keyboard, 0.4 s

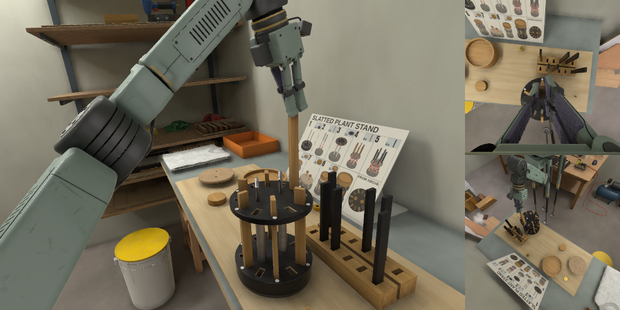R 117 80 541, 27 95 15, 47 0 -88, 8. Base. Camera 1272, -3 31 95, 100 9 0

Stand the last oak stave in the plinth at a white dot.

> f37 k1 x8
